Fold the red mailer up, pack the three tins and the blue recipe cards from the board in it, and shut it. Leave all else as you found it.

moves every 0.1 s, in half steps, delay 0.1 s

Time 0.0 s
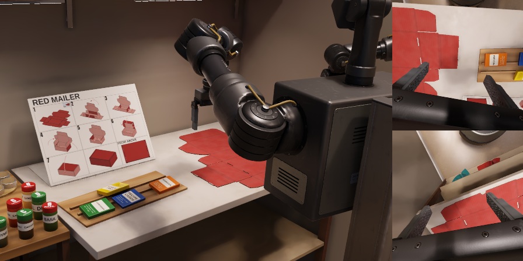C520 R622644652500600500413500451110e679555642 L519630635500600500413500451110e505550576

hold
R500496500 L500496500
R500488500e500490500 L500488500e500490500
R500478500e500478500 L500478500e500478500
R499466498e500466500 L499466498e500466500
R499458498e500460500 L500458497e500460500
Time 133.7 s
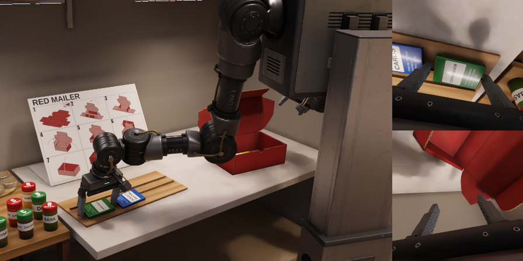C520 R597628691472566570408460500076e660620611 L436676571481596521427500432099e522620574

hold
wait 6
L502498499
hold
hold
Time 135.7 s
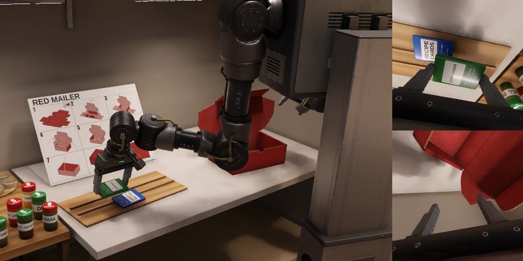C520 R597628691472566570408460500076e660620611 L451662586481596520425499434089e537622563

L581488582502506499500
L581486582502506499500
L585486584502506499500
L584486582
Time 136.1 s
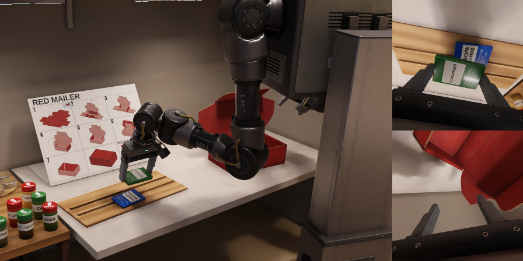C520 R597628691472566570408460500076e660620611 L466659600482596520423499436089e540622548

L582486583502504499500
L582486583502506499500
L584486582503506498500
L585486584503506498500
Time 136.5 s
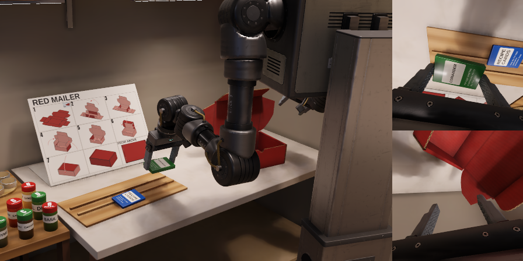C520 R597628691472566570408460500076e660620611 L483657616482596521421499438089e527622539

L586486585
L582488580499504498500
L584486582499506498500
L584486582
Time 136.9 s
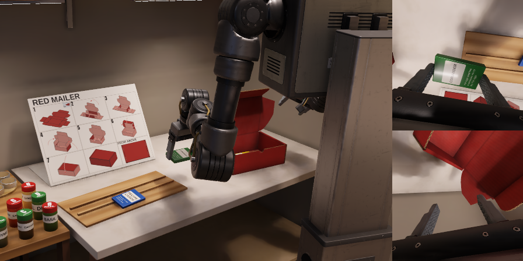C520 R597628691472566570408460500076e660620611 L500654633483596522420499441089e514621548

L584486582502504499500
L582486580502504499500
L584488579502506499500
L587492577
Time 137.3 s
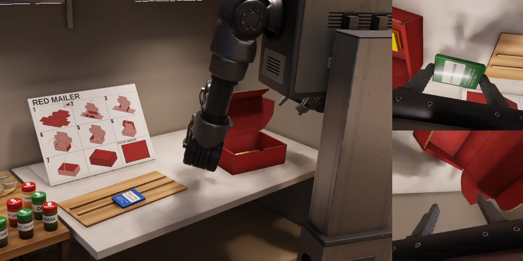C520 R597628691472566570408460500076e660620611 L519651651484596523417500444089e513620565

L590496574499504498500
L589498573499504498500
L591498571502504499500
L591498571502504499500
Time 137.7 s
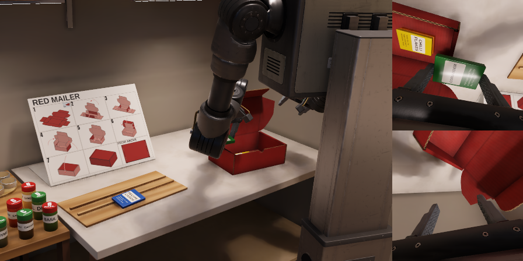C520 R597628691472566570408460500076e660620611 L535651665485596523416499445089e519616583

L588500568500504500500
L576516560500504500500
L560540545502504499500
L534572524
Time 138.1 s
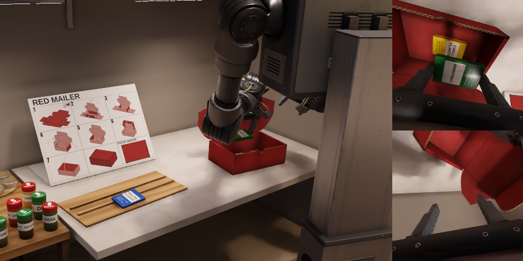C520 R597628691472566570408460500076e660620611 L554655679485596523415499448089e529611596

L512594509
L499582498
L498556497
L499526498
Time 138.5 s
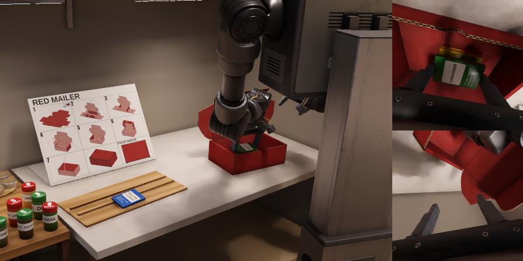C520 R597628691472566570408460500076e660620611 L555670680486596524414500448089e532611596

hold
hold
hold
hold
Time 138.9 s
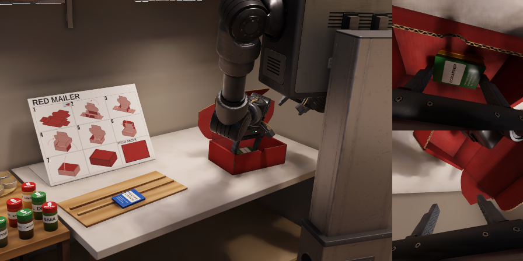C520 R597628691472566570408460500076e660620611 L555671680486596524414500448089e532611596

L498504497500500500513
hold
hold
hold
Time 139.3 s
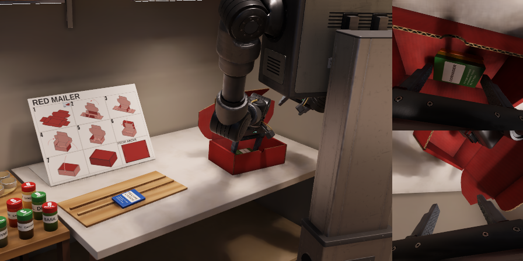C520 R597628691472566570408460500076e660620611 L555672680486596524414500448102e532612596

L500500500
hold
L500476500
L500434500
L494408495
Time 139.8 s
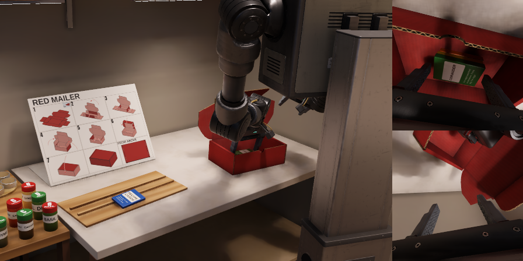C520 R597628691472566570408460500076e660620611 L555668680486596524414500448102e531612596

L485406487500500497500
L463428468504498495500
L440458448507498489500
L423480433507500487500
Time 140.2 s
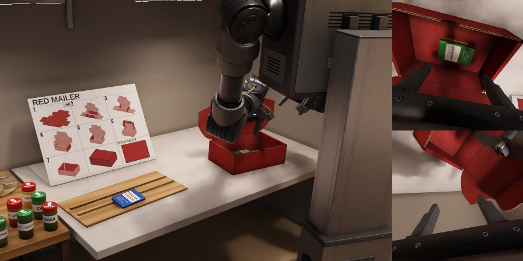C520 R597628691472566570408460500076e660620611 L550651676489596526415504448102e526615588

L417488428509500485500
L414492425507498489508
L414498422504496492500
L416502424500494497500
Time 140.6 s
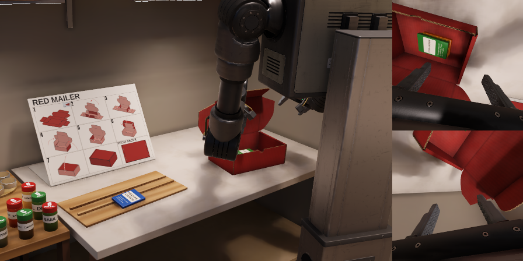C520 R597628691472566570408460500076e660620611 L531649659499595532416516448105e528621568

L414508422498492501500
L413512420496492505500
L414514418495492506500
L414512418495492506500
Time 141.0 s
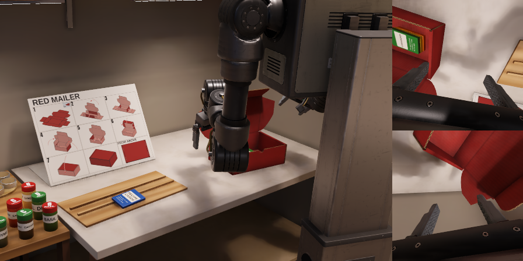C520 R597628691472566570408460500076e660620611 L516650645496595530418514444110e530623554

L416512418496492505500
L416512418496490505500
L415512419495490506500
L412512419495492506500
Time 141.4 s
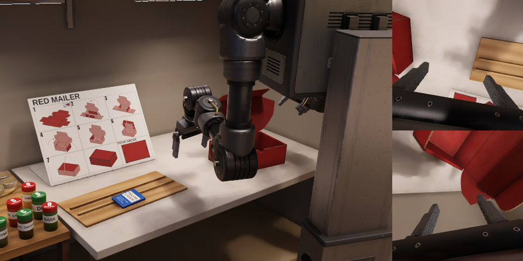C520 R597628691472566570408460500076e660620611 L499653628491596528421510439110e535623545

L414512418496492505500
L414514418496490505500
L416512421495490506500
L415512419495492506500
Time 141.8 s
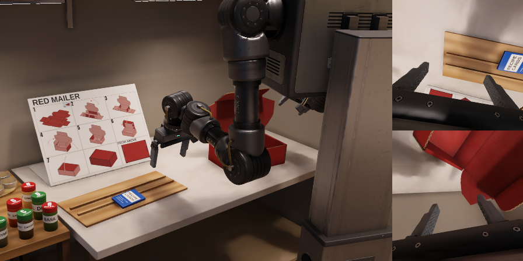C520 R597628691472566570408460500076e660620611 L481655612487596525425507435110e542622546

L414512418495492506500
L414514418494490505500
L414512418494490505500
L433510433
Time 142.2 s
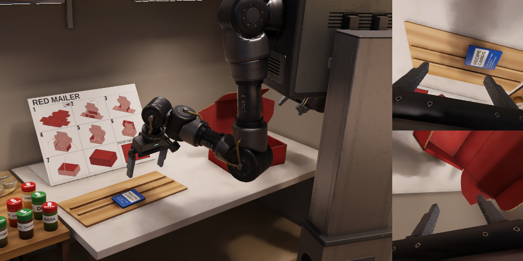C520 R597628691472566570408460500076e660620611 L462658594482596521429502430110e541622553

L465504464498496504500
L490502490
hold
hold
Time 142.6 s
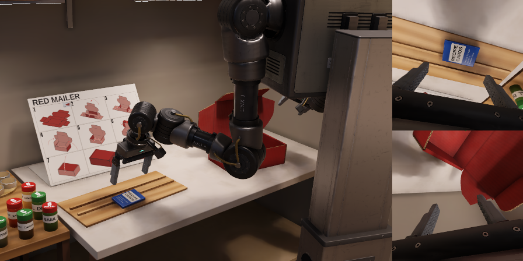C520 R597628691472566570408460500076e660620611 L458658589480596520430500429110e540622555

hold
Le488502484
Le478502472
Le470502465
